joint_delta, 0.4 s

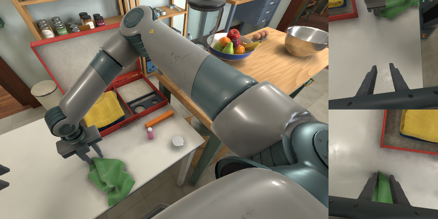R joints 97 2 -120 103 90 -59 99, 488 63 21, 0 0 -100, 1 -100 0, 37. L joints 110 54 -116 123 96 -77 -25, 494 289 157, -3 0 -100, -100 -1 3, 39. Torso joints 702. Base. Camera 121 -40 624, 54 -36 -76, -55 -83 0

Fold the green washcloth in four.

R490498494495490504503500 L500500500499500500499500 B500500500
